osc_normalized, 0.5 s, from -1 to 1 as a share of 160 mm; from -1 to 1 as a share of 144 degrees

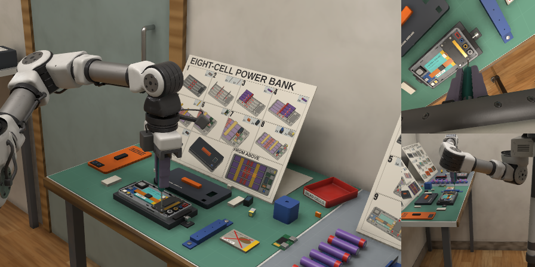R 599 -51 955, 0 0 -100, -17 -99 0, 14. Base. Camera 132 -912 1466, 51 77 -38, 84 -53 3

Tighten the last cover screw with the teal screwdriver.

[-0.003, 0.006, 0.012, 0.002, 0.000, 0.430, 1.00, 0.000, 0.000, 0.000]
